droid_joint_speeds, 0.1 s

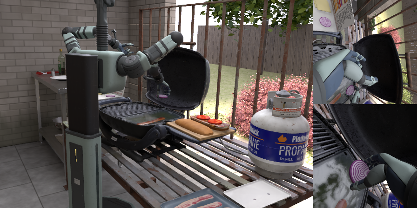R joints 127 27 48 132 59 26 13, 451 -155 364, 0 1 -100, 99 -11 0, 69, tips 13 -3 105, 18 78 106, 4 78 105, -10 74 102. L joints 148 55 75 140 60 12 113, 467 115 658, 68 -73 1, -48 -43 77, 39, tips 12 -4 104, 13 -74 105, 6 -37 62, -8 -34 55. Torso joints 781. Base. Camera -1171 -1204 772, 81 54 -24, 56 -83 2

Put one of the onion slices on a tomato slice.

[0.00, 0.00, 0.00, 0.00, 0.00, 0.00, 0.00, 0.33, 0.000, 0.000, 0.000, 0.000, 0.000, 0.000, 0.000, 0.000, 0.000, 0.000, 0.000, 0.000, 0.00, 0.00, 0.00, 0.00, 0.00, 0.00, 0.00, 0.51, 0.000, 0.000, 0.000, 0.000, 0.000, 0.000, 0.000, 0.000, 0.000, 0.000, 0.000, 0.000, 0.000, -0.100, -0.291, -0.33]
